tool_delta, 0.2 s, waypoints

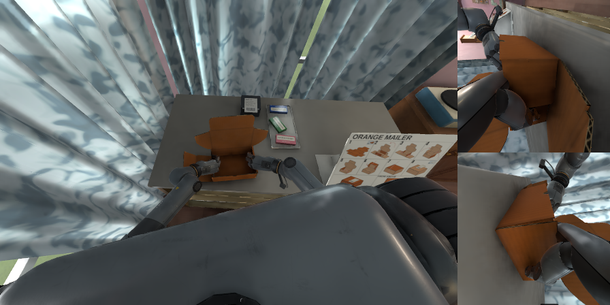R 122 713 341, -22 71 67, -97 -24 -6, 6, tips 16 33 124, 24 54 123, 6 58 124, -14 61 122. L -85 716 333, 0 65 76, -100 0 0, 0, tips 14 -40 122, 24 -53 125, 6 -53 123, -13 -52 121. Base. Head -14 62. Camera 1529, 0 88 47, 100 0 0

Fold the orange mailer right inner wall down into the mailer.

R490496504500500494494t501509497i500498499m500498499r500497499 L513501507502499502501t508464479i498525487m500509495r500504498 B500500500 E501500
